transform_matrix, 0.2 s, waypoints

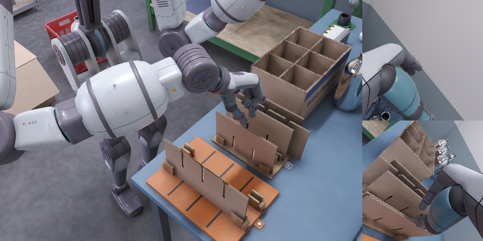R 554 80 924, 33 9 -94, 2 100 10, 2, tips 21 42 153, 24 75 155, 9 54 93. L 627 442 1160, 89 -21 -40, -26 -96 -9, 119, tips 21 14 152, 30 -130 154, 6 -130 154. Camera 930 -455 1603, -52 43 -74, 67 74 -5
right matrix: -0.944 0.019 0.328 0.554 0.049 0.995 0.086 0.080 -0.325 0.097 -0.941 0.924; gripper: 0.002; thumb: 0.021 0.042 0.153; index: 0.024 0.075 0.155; middle: 0.009 0.054 0.093
left matrix: 0.364 -0.262 0.894 0.627 -0.186 -0.961 -0.206 0.442 0.913 -0.091 -0.398 1.160; gripper: 0.119; thumb: 0.021 0.014 0.152; index: 0.030 -0.130 0.154; middle: 0.006 -0.130 0.154

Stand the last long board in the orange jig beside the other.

right matrix: -0.946 0.015 0.323 0.551 0.039 0.997 0.070 0.129 -0.321 0.079 -0.944 0.921; gripper: 0.001; middle: 0.008 0.055 0.093
left matrix: 0.365 -0.261 0.894 0.627 -0.189 -0.961 -0.203 0.443 0.911 -0.095 -0.400 1.160; thumb: 0.021 0.013 0.152
